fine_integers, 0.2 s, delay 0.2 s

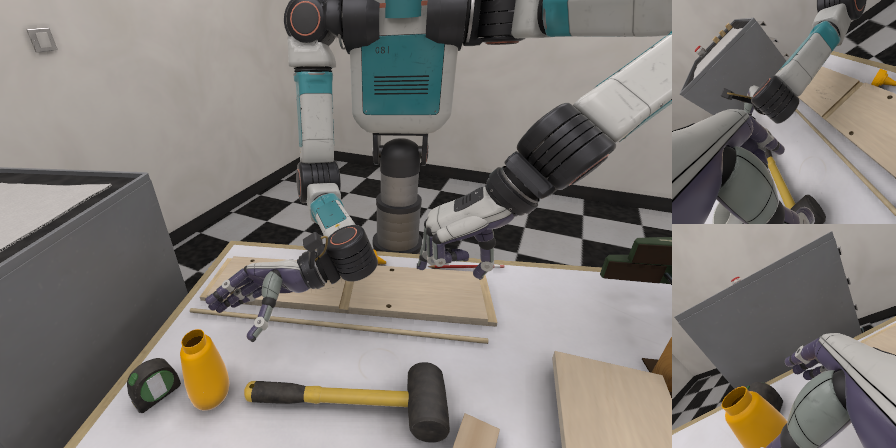R 524 -235 126, 79 -45 -42, -50 -87 1, 93, tips 15 -10 122, 21 103 119, 4 105 123, -13 105 119, -28 102 98. L 460 100 211, 0 0 -100, 10 100 0, 40, tips 15 -7 122, 15 -88 122, 6 -36 87, -8 -31 79, -18 -32 71. Camera 933 46 555, -84 -20 -50, -20 98 -5
52420,-23469,12596,23573,-6211,14963,9310,1484,-977,12203,2126,10343,11904,395,10510,12289,-1255,10541,11945,-2837,10152,9841,45968,9998,21051,-1496,-31359,-64,4009,1490,-698,12201,1535,-8800,12242,628,-3614,8663,-847,-3118,7862,-1816,-3192,7089

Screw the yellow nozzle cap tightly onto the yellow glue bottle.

52433,-23487,12635,23558,-6215,14983,9310,1481,-970,12204,2128,10337,11907,393,10506,12291,-1256,10535,11947,-2837,10148,9843,45272,9974,20756,-13521,-28660,212,4032,1489,-615,12224,1526,-8792,12286,627,-3612,8653,-837,-3099,7843,-1785,-3271,7140
